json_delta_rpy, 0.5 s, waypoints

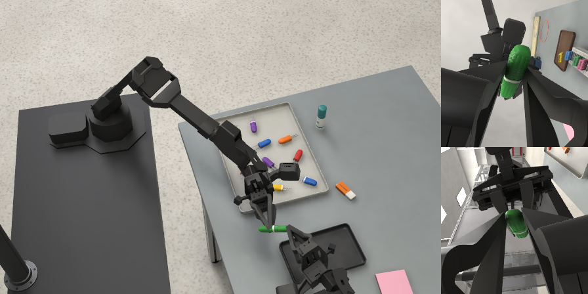R 479 -128 220, -36 93 -9, 22 0 -97, 17. L 439 -99 212, 9 -100 -1, 23 3 -97, 17. Camera 262 -794 1433, 6 61 -79, 99 -16 -4

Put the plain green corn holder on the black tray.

{"right": {"position": {"x": 0.2, "y": 0.2, "z": 0.9}, "grip": 0.19}, "left": {"position": {"x": 0.7, "y": 0.8, "z": 0.4}, "rotation": {"roll": -0.2, "pitch": -0.1, "yaw": 0.0}, "grip": 0.58}}
